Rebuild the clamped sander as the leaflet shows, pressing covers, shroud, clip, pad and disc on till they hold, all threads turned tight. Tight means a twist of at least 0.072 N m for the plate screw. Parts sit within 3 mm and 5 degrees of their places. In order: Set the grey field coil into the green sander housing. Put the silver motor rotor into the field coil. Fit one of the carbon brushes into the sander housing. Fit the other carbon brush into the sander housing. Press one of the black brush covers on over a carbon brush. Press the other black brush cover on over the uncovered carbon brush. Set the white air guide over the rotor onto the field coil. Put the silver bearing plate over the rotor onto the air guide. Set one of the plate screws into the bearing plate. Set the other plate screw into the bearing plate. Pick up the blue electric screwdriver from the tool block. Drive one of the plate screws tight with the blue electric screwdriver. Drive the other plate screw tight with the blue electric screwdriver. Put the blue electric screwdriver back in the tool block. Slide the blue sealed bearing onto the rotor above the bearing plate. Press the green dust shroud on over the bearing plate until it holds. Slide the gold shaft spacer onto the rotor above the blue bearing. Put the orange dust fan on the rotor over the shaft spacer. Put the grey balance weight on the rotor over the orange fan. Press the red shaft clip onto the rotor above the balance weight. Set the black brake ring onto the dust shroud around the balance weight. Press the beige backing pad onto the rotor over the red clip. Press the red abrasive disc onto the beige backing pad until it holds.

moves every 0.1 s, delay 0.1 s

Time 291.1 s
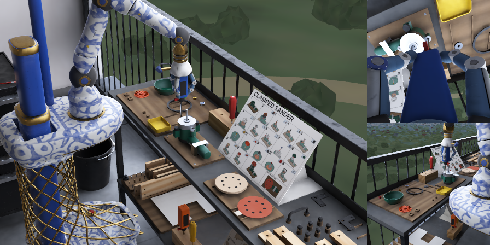C530 R497769780501600504534496594041t500470645i523513644m476514644e424671785

hold
hold
hold
R500501500500501500500i462473467m538470464
hold
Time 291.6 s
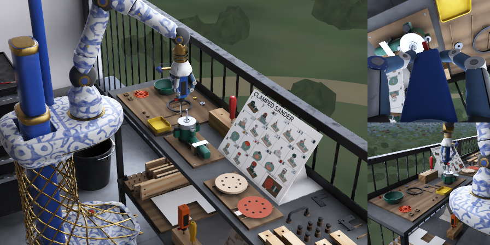C530 R497769780501600504535496594041t500469645i524513644m477514644e424671785

R500499500500500500500
hold
Ri460476468m535468465
hold
hold
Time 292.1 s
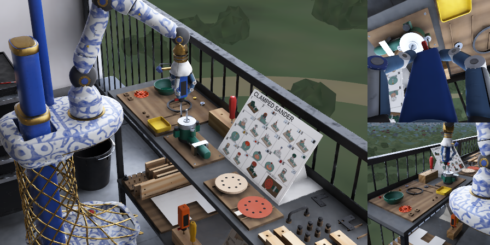C530 R497769780501600504534496594041t500469645i525511644m478514644e424671785

R500499500500500500500
R500499500500499500500
R500498500500498500500
hold
R500494500500499500500
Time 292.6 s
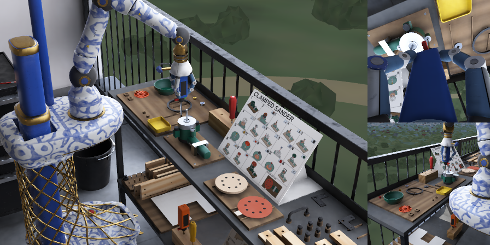C530 R497769780501600504532496595041t500469645i525512644m478514644e424671784

R500489500
R500485500
R500486500
R500491500
Ri461476468m536468465
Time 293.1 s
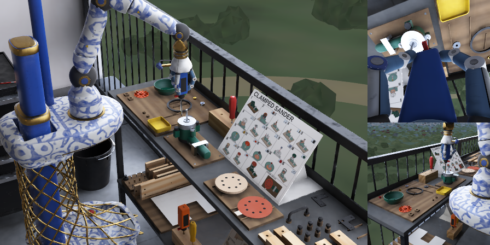C530 R497764780501600504531496595041t500469645i524512644m477513644e422670784

hold
hold
R500481498
R502463494
R506453486
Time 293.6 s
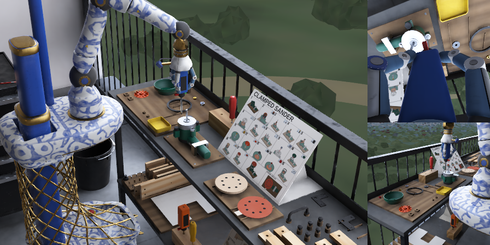C530 R497761780501600504531496595041t500468645i523513644m476512644e421670784

R511456477
R518473465499500501500i464475469m538470465
R523495459
R521521464
R515539476499500500500
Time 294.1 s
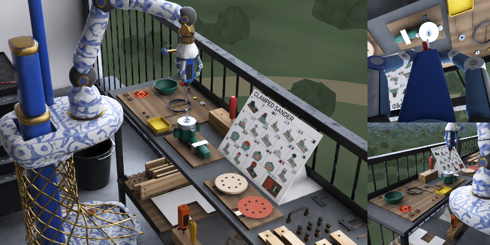C530 R504745766500600503531497595041t500468645i522513644m475511644e426671781

R507542488
R503535496
R500519499
R499506500i464474469m538471465
hold
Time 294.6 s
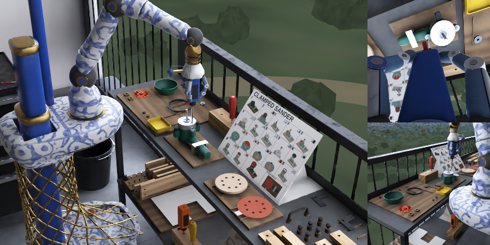C530 R509762759500600503531497595041t500468645i522513644m475511644e435675780

hold
R500505501
R501510501500500499500
R501509500
R500506500i465473469
